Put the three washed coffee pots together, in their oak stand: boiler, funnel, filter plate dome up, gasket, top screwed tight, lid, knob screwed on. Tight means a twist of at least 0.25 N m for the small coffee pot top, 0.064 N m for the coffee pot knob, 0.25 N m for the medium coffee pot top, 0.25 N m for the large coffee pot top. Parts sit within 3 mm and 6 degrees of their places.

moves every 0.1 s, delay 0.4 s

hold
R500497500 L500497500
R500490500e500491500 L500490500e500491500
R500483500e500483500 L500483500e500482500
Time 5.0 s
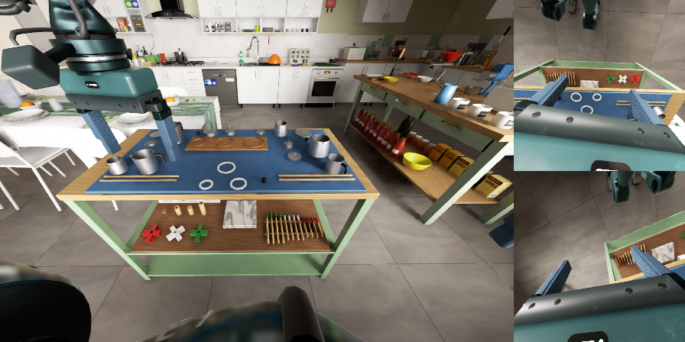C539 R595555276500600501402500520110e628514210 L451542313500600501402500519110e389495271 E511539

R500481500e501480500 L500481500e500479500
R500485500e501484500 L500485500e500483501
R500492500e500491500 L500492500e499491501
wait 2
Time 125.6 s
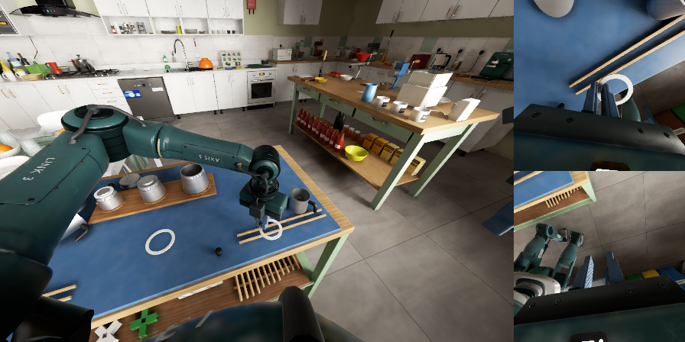C539 R593558287499600500597500525025e610487215 L504608322500600500589500455009e431536320 E511539

L493498502
L483495505
L467493511
L453492515500499500500
L442491519
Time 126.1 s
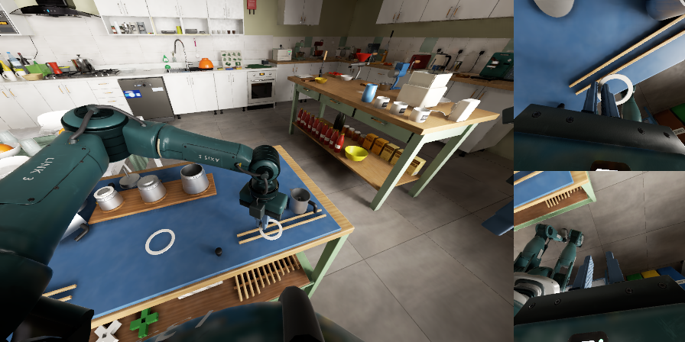C539 R593558287500600500597500525025e611487215 L504608322500600500589500455009e431536320 E511539

L438490520
L435490521
L436490520500499501500e456498469
L436490521e461497468
L435490521
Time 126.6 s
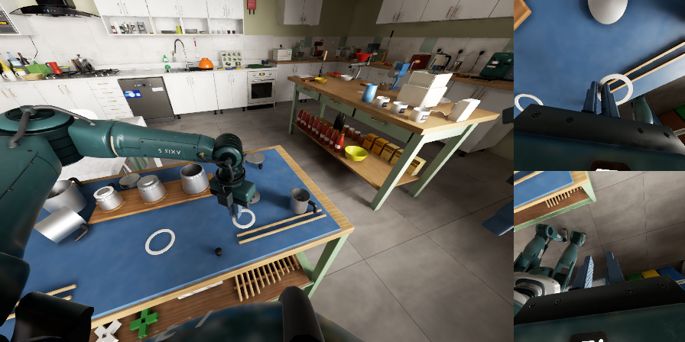C539 R593558287500600500597500525025e611487215 L481604329500600500590500456009e412535314 E511539

L435490521499499500500
L436490521
L436490521
L436490521500499501500
L436491521
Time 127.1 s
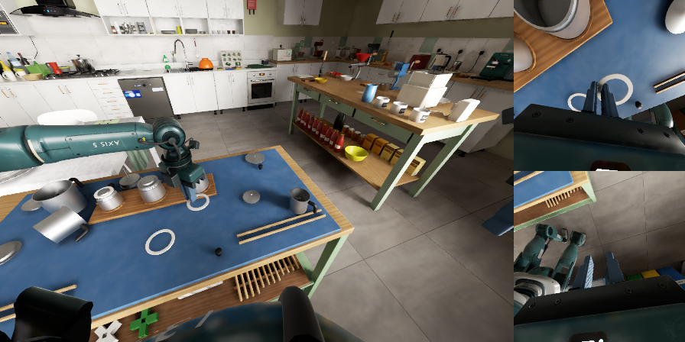C539 R593558287500600500597500525025e611487216 L447599341500600500590500457009e388535297 E511539

L437494520
L444498518e497498494
L456502515501499501500
L473503510
L485504505
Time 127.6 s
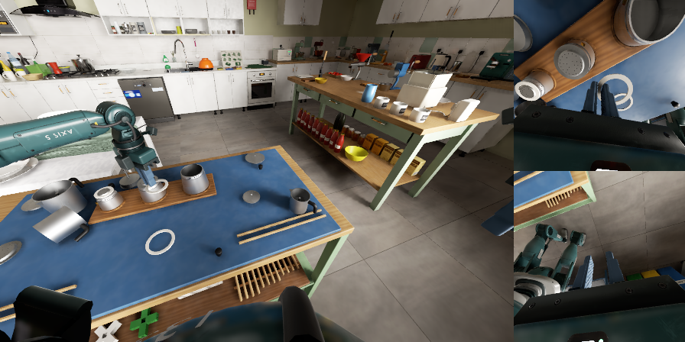C539 R593558287500600500597500525025e611487216 L409594353500600499591499459009e378538285 E511539

L494503503
hold
hold
hold
hold
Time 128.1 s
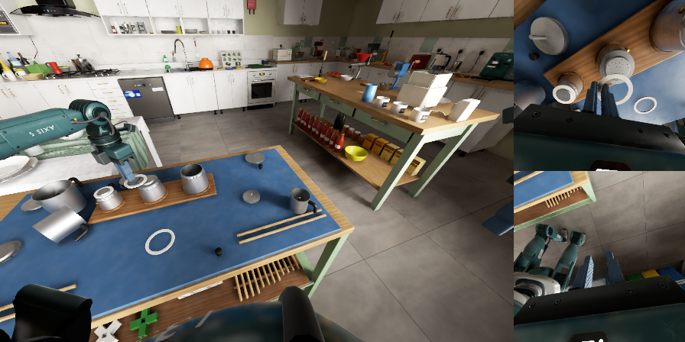C539 R593558287500600500597500525025e611487215 L395595357500600500591500459009e378537284 E511539

L503500504
L505501509501500502500
L507501514502500504500
L508501516503500505500
L507501514503500505500
L504502509502500504500
L502504503
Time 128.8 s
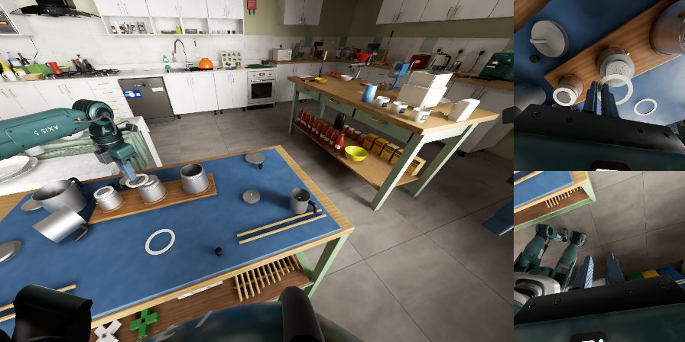C539 R593558287500600500597500525025e611487216 L396595359499600500591501459009e379537286 E511539

L500506500
L500507500
L500507500
L500504500
hold
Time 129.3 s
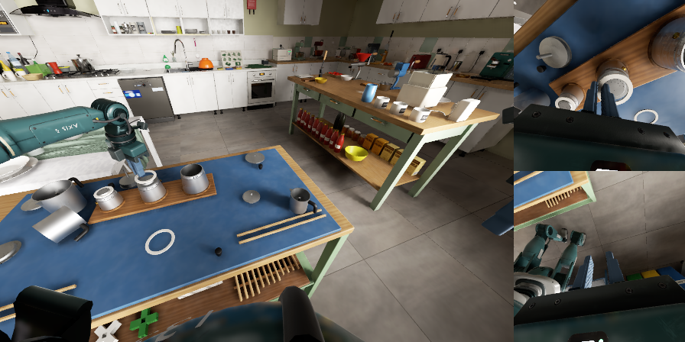C539 R593558287500600500597500525025e611487215 L399596365491600504591509460009e383536291 E511539

hold
hold
L500500500500500500510
L500500500500500500509
hold
hold
